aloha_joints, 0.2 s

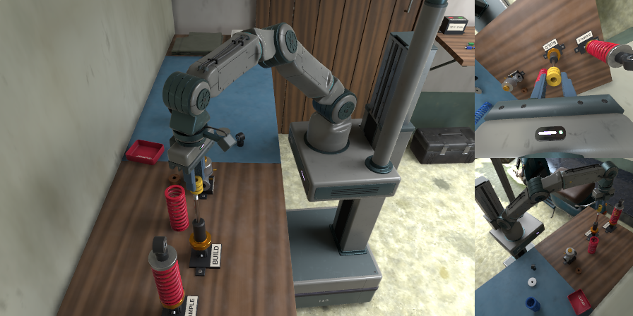R joints -24 42 39 55 -26 90 85, 519 410 1106, 0 -1 -100, 50 86 0, 29. Torso joints 483. Base. Camera 475 986 1662, -7 -75 -65, -100 9 0
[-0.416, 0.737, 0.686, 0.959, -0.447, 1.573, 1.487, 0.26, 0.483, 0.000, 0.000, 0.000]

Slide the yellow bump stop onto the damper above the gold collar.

[-0.404, 0.741, 0.682, 0.984, -0.447, 1.546, 1.484, 0.20, 0.483, 0.000, 0.000, 0.000]
